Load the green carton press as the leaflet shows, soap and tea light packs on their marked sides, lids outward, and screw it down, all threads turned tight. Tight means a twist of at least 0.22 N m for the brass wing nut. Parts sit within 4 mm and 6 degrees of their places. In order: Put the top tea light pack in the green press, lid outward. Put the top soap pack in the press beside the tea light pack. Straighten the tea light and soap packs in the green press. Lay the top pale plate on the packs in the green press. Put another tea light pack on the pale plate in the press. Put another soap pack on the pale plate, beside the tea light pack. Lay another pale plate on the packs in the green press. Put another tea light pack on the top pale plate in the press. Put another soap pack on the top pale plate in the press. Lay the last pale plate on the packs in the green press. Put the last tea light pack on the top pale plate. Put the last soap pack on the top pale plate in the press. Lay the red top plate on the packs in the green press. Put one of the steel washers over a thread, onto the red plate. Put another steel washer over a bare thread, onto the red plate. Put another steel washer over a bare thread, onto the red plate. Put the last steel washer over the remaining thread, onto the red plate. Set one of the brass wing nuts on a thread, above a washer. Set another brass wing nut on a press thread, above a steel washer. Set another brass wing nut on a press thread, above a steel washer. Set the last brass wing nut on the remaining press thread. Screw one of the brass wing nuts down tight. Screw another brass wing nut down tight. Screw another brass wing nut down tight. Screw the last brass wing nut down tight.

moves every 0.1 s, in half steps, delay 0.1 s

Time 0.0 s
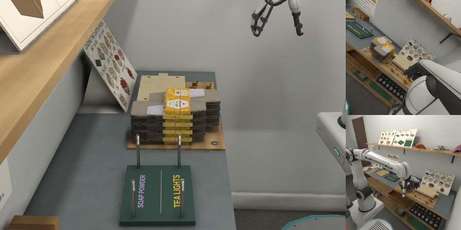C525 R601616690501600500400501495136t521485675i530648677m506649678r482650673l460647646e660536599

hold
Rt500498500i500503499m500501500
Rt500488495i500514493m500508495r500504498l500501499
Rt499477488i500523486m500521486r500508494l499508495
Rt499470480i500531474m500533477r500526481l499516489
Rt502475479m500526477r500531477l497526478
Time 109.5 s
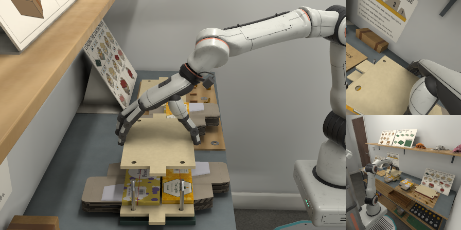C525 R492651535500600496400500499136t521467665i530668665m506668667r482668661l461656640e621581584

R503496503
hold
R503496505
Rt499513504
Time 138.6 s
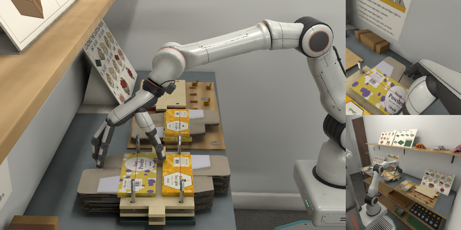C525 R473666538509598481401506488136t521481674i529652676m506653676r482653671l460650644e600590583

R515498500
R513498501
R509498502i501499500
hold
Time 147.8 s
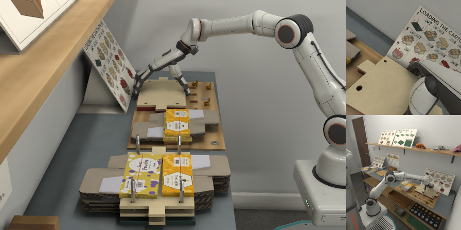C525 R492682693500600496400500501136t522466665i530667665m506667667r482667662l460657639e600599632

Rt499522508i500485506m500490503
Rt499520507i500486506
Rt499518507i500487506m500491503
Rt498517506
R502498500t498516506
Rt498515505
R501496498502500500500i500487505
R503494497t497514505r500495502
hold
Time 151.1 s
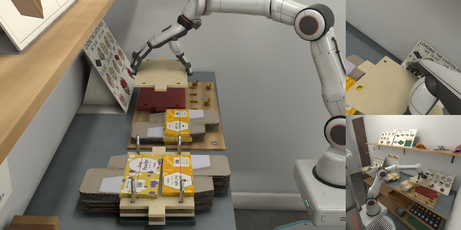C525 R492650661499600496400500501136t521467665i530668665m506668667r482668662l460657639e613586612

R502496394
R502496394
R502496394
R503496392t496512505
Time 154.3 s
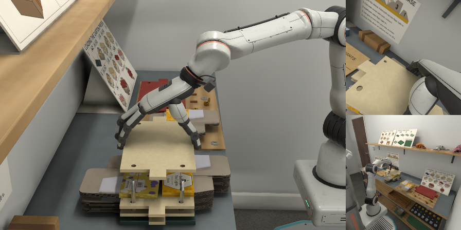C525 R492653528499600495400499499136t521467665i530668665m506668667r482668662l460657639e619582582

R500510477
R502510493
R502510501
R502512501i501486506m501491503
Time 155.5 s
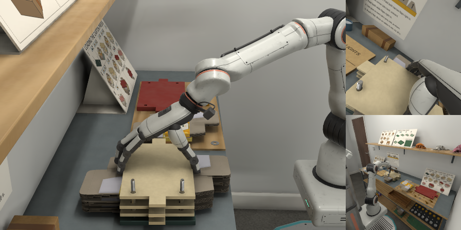C525 R492668525499600494400498499136t521467665i531668665m506668667r482668662l460657639e617583580

hold
R502502501t499506502i500493503m500496501r500497501
Rt500499500i500500501m500499500r500500501
Rt500499499i500501499m500501499r500501499l500501499
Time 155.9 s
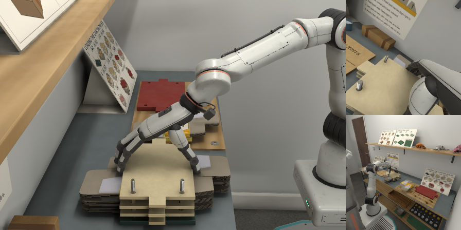C525 R492668525498600494400498499136t521466665i531669665m506669666r482669662l460657639e617583580

Rt497498499i500501499m500501499r500501499l500502498
Rt498497498i500502497m500502498r500502497l500503498
Rt500496498i500503497m500503498r500503497l500503498
Rt501493496i500505495m500506494r500506494l499510492
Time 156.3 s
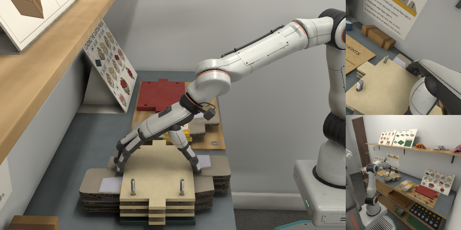C525 R492668525499600494400499499136t520463663i531670663m506670665r482670660l460659637e617583580

Rt502494496i499503497r500504496l499510491
Rm500501497
Rt500501500i499499500m500499500
R502484501i500499500m500498501
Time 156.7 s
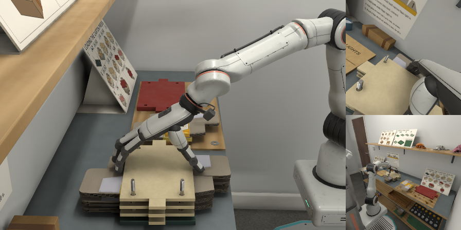C525 R492668525499600494400499499136t521457659i530673659m506674660r482675656l459668629e617583580

R502464501
R502440501t500501501r500499500
R502424501
R502424501
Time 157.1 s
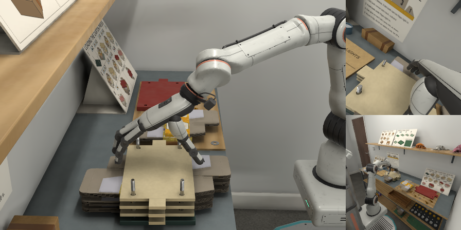C525 R492659525499600494400499499136t521459661i530673659m506673660r482674656l459668629e618583581

R502440501
R502466501
R500486502
R501496504
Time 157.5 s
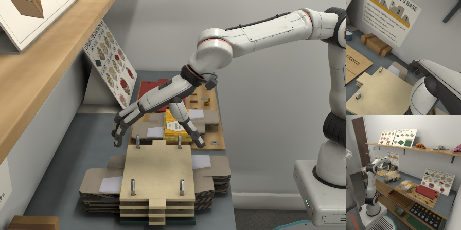C525 R492649525499600494400499499136t521459661i530673659m506673660r482674656l459668629e619582581

hold
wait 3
R501498504
hold
hold
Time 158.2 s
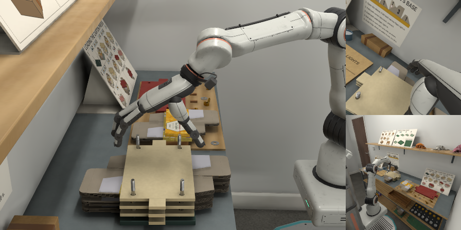C525 R492649525499600494400499499136t521459661i530673659m506673660r482674656l459668629e619582581

R502498501
hold
R507498502t500503501i500498502m499498502r500498502l501496504
R526502506501500504500t500510505i500492507m499492507r500492507l501490509
R548506510502500508500t500513507i500488510m500488510r500488510l501487511
R566508514501500510500t500509505i500487509m500488509r500488509l500487510
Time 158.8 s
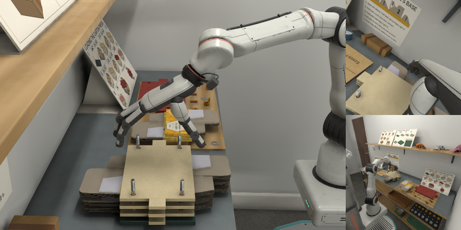C525 R496649526497600495400497499136t521465664i530668664m505668665r482669660l460661636e624581584

R576508516501500512500i500487508m500488508r500488508l500489508
R581510517501502512500t500502501i500489507m500488507r500489507l500496503
R581512517501502510500t500504503i500496503m500495503r500495503l500497502
R579516517502500510500t500508505i500496502m500496502r500496502
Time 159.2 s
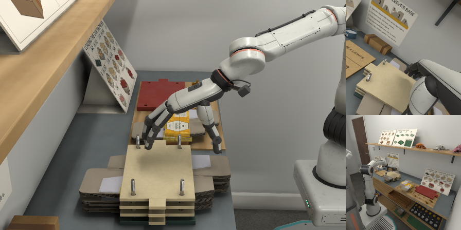C525 R509651528488599495401488499136t521473668i530654674m506654675r482655670l460649644e638579591

R574520516502500510500t500509506
R550528510t500504500i500494502m500496501
R522532505502500500500t501501500i500499501m500499501
R507524502t501502501
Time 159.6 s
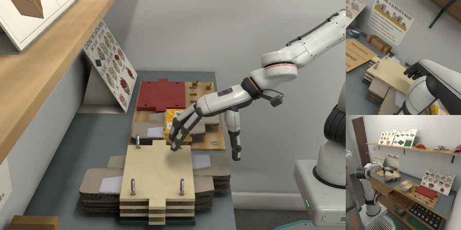C525 R524657531480598496402480499136t521481673i530648677m506649677r482651672l460648645e651579600

Rt500504503m500501500
R500498502t500503502
hold
R500502502
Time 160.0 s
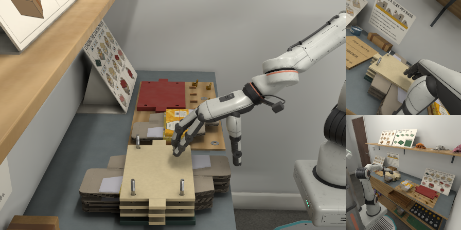C525 R525659531481598497402481499136t521484675i530650676m506650677r482651672l460648645e651579600

R499512502t500499500
R499522502
R496526501
R494520501
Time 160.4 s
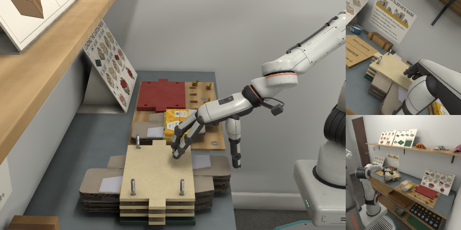C525 R524662532481598497402481499136t521483675i530650676m506650677r482651672l460648645e649579599

R494510501
R494502501
R494500501
R494498501
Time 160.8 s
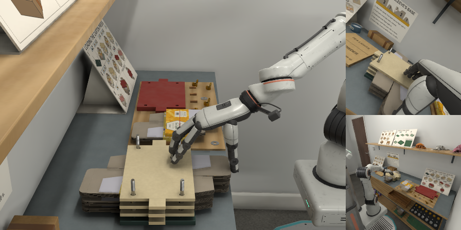C525 R523664531481598497402481499136t521483675i530650676m506650677r482651672l460648645e648579598

hold
Rt500502501
hold
Rt500503500
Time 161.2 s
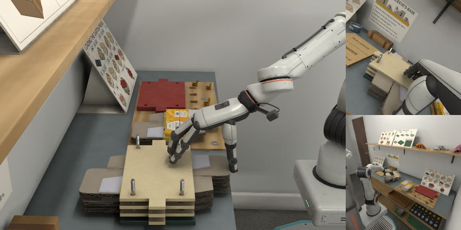C525 R522664531481598497402481499136t521482674i530650676m506650677r482651672l460648645e648579598

hold
Rt500502500
hold
Rt500501501
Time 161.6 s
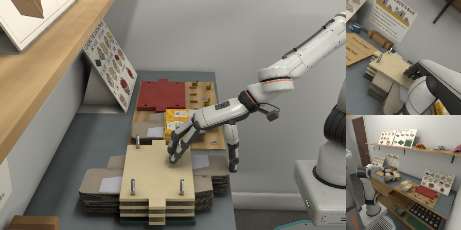C525 R522664531481598497402481499136t521484674i530650676m506650677r482651672l460648645e648579598

hold
R500500502
hold
hold
R504482501
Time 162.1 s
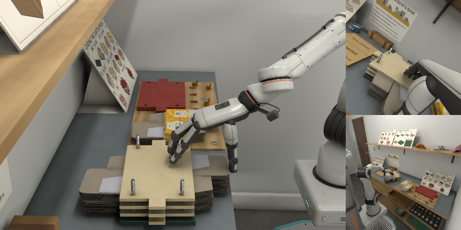C525 R522664531481598497402481499136t521483675i530650676m506650677r482651672l460648645e648579598

R509462502
R509432504t499500500
R502416514t500499500
R485432547497500497500
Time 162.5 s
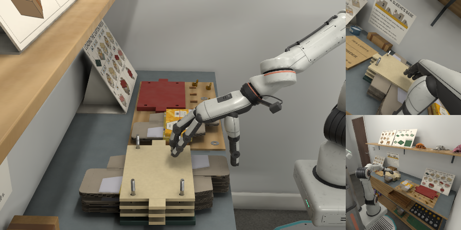C525 R524654532481598496402481499136t521484675i530650677m506650677r482651672l460648645e652579600

R469468582497500495500
R462490601497500495500
R464494602497502495500
R470498602497502495500
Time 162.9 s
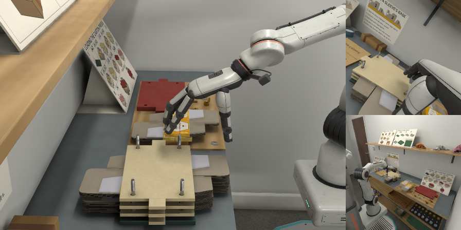C525 R517647549485599494401485499136t521483675i530650677m506650677r482651672l460648645e655580598

R478500607499502494500
R485500611499502496500
R493498609499500496500
R500498607499500494500
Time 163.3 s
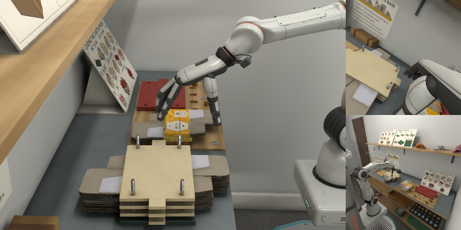C525 R513647573489599491401489500136t521483675i530650677m506650677r482651672l460648645e655580594

R503502609499502494500
R504514604499502494500
R503528600500500494500
R498546591501500496500
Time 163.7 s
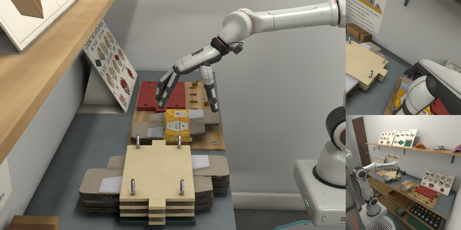C525 R513649596494599488400494501136t521483675i530650677m506650677r482651672l460648645e651579591

R497560579501502496500
R498558556
R499544535
R498522517
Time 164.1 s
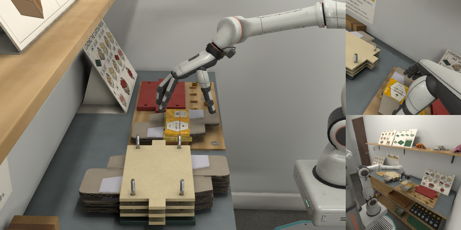C525 R513660610497599487400497501136t521483675i530650677m506650677r482651672l460648645e645579592

R501506504
R502500500
R502500500500500500500
hold
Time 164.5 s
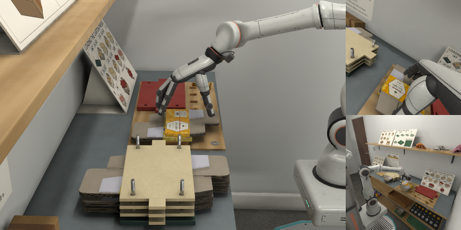C525 R513663612497599488400497501136t521483675i530650677m506650677r482651672l460648645e644579592

hold
R498524500
R496548501
R498552499
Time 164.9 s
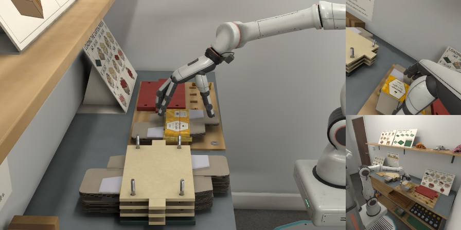C525 R513667612497599488400497501136t521483675i530650677m506650677r482651672l460648645e642579593

R500540500
R500524500
hold
R502498500
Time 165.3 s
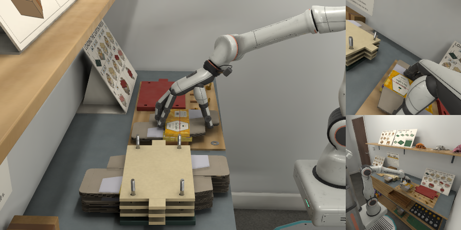C525 R512674612497599488400497501136t521483675i530650677m506650677r482651672l460648645e640579594

hold
Rt500505501i500496501m500498500r500497500l500497502
Rt500510502i500491502m500492501r500492500l501493504
Rt500510502i500489501m500489501r500489500l501491505
Rt500502501i500494500m500489500r500494500
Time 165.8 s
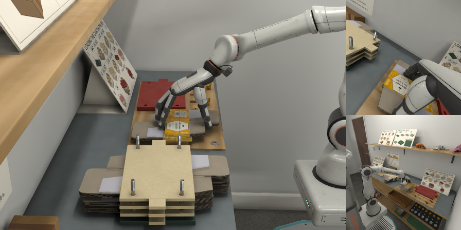C525 R512674612497599488400497501134t522489676i530643678m506645678r482645672l460643648e640579593

Rt500499500i500501500m500495500r500494500
Rt500504502i500498501m500501500r500498501l500498501
Rt500513503i500494501m500501500r500497501
Rt500520505i500489502m500498501r500497501
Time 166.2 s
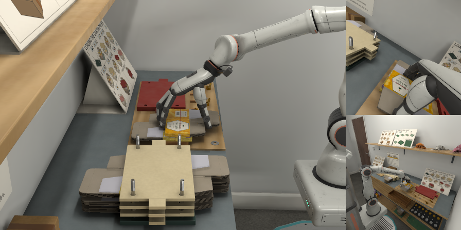C525 R512674612497599488400497501131t522489676i530640678m506641678r482640672l461638651e641579593

Rt500520504m500495501r500498500
Ri500490502r500497500
R500498500i500489502
R500478500t499517504r500496501
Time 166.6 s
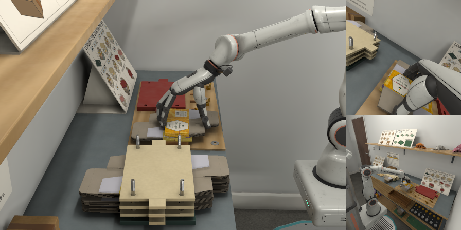C525 R512674612497599488400497501127t522492677i530640678m506640678r482640672l461637651e641579593

R502450500
R502418500
R501400496
R501396479
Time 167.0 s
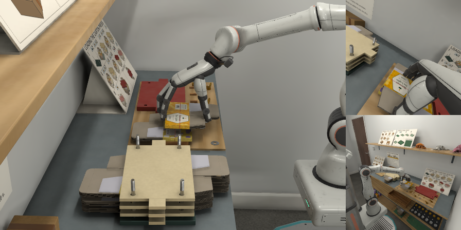C525 R512664612496599488400497501127t522492677i530640678m506640678r482639673l461637651e643579592

R501410456
R500438428500498500500
R499468407
R498488395
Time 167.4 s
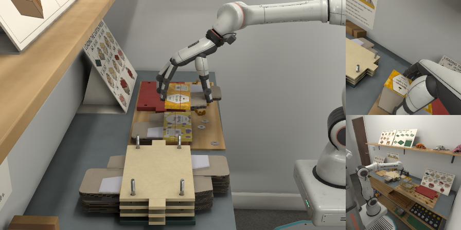C525 R512645600496599488400496501127t522492677i530640678m506640678r482639673l461637651e650579592

R500496393
R499500391
R500498395498498500500
R500498395
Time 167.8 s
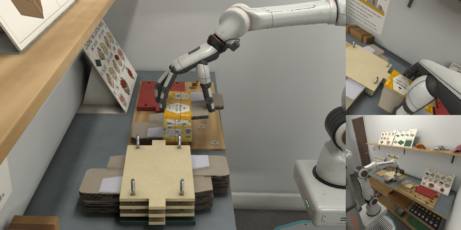C525 R512644576497599489400497501127t522492677i530640678m506640678r482639673l461637651e650579594

R500498395498498499500
R500500395
R498498393
R500498393498498500500t498517503m500496500r501498500
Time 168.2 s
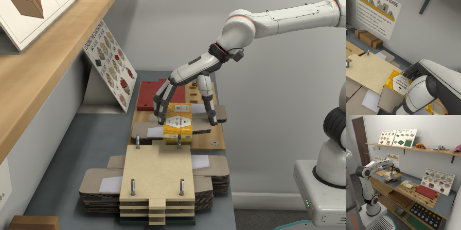C525 R511644553497599489400497500127t522492677i530640678m506640678r482639673l461637651e645579594

R500498393
R500498395
R500500401
R501504421498498500500
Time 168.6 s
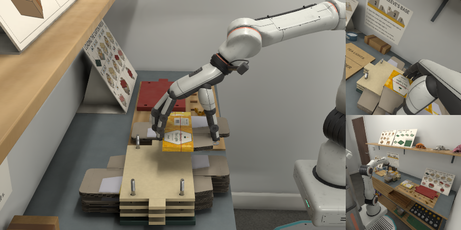C525 R511644531497599489400497500127t520492677i530640678m506640678r483640673l461637651e638579591

R499508449t500516503r500497501
R500506475
hold
hold
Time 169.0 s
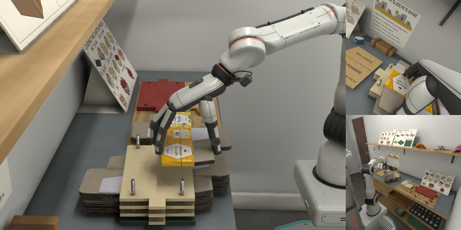C525 R511646518497599489400497499127t521492677i530640678m506640678r483640673l461637651e633579587

hold
hold
Rt501516503i499489502r500498500
R503496503
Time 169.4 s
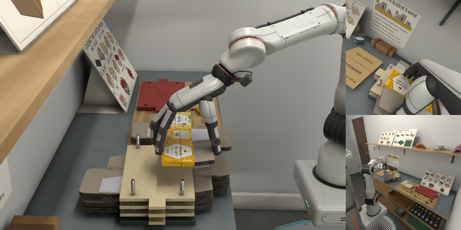C525 R511646518497599488400497499127t521492677i530640678m506640678r483640673l461637651e633579588

hold
hold
hold
R500524502501498498500
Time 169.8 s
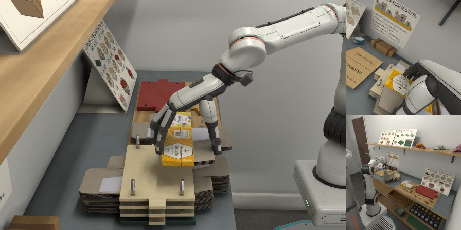C525 R511646519497599488400497499127t522492677i529640678m506640678r482640673l461637651e633579588

R499552502501496498500
R499562502
R500556502
R500542502500500502500
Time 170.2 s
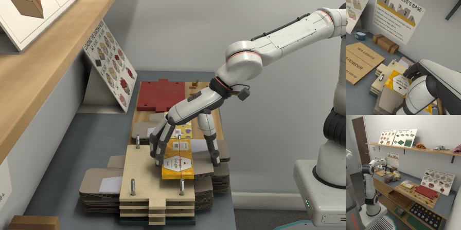C525 R511658519499599488400498497127t522492677i529640678m506640678r482640673l461637651e632579587

R500526502
R502510501
hold
hold
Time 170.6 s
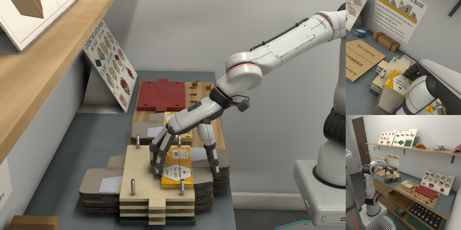C525 R510662519498599489400497497127t522492677i529640678m506640678r482640673l461637651e631579587

Rt500511502i500491501m500497500
Rt500504501i500497501m500499500r500499500
Rt500499500i500501500m500501500r500501500
Ri500502500m500502500r500502500l500501499
Rt500499500i500502500m500502500r500503500l500502499
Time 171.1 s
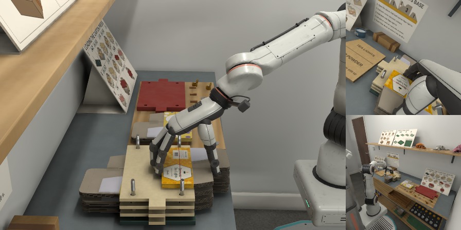C525 R511662519497599489400497497130t522490677i530640678m506641678r482640673l461637651e631579587

Rt500499500i500499501m500503500r500503500l500504498
Rt500497499i500502500m500505500r500504500l499506497
Ri500503499m500505500l499505498
Rt500499499i500503499m500504500
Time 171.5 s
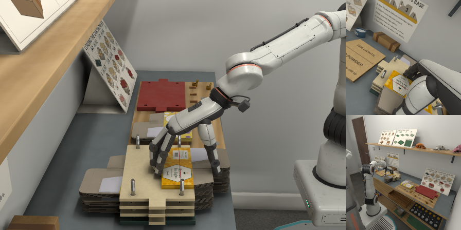C525 R511662519498599489400497497135t522487676i530643678m506645678r482645673l461638651e631579587

Rt500501500
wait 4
Rm500500501
Rm500499500
Rm500499500
hold
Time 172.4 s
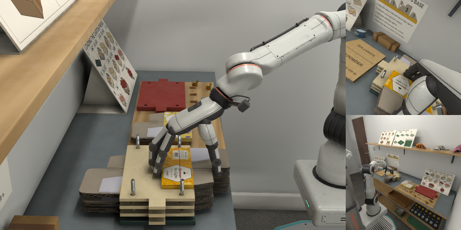C525 R511662519498599489400497497136t522488676i530645678m505646678r482646673l460641649e631579587

Rm500499500
hold
hold
hold
hold
Rm500499500
hold
hold
hold
hold
hold
Rm500499501
hold
hold
Rm500499500
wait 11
Rm500499499
hold
hold
hold
hold
Rm500500501
R500496502
R500482502
R500464502i500501500m500501500r500501500l500501499
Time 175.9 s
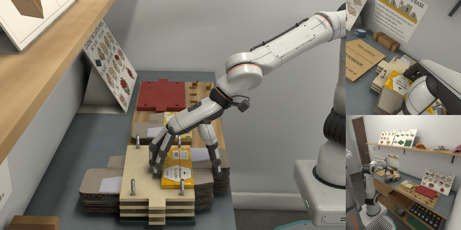C525 R511661519498599489400498497136t522488676i530645678m506645678r482646673l460641649e631579587

R502446501t500498500i500502500m500503500r500503500l500505497
R502438501r500503500
R500448502t500498500i500501500l500502499
R500462502t500499500r500501500l500501500
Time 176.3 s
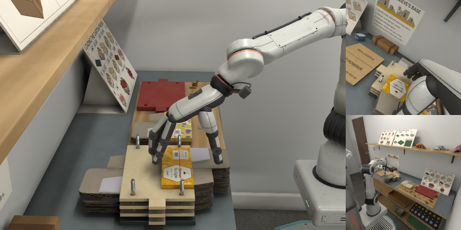C525 R511650519498599489400497497136t522486676i530646678m505648678r482649673l460646646e633579587

R500480502
hold
hold
hold
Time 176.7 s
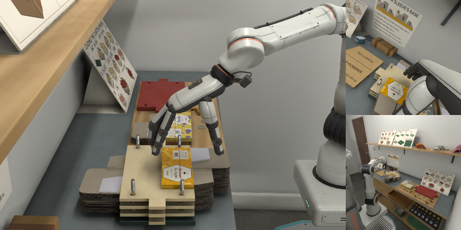C525 R511647519498599489400498497136t522485675i530648677m505648678r482649673l460646646e633579587

R502498501
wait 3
R499498529t500493496i500507496m500507496r500507496l500507496
R497498561t500491495i500509495m500509495r500509495l500508495
R494496588
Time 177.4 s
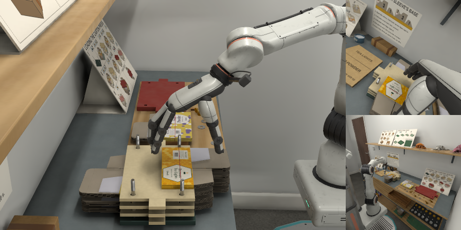C525 R510647523498599489400498497136t522482674i530651675m505652676r482653671l460650644e633579588

R493498601500502498500
R492498605
R490500608l500501499
R491498610
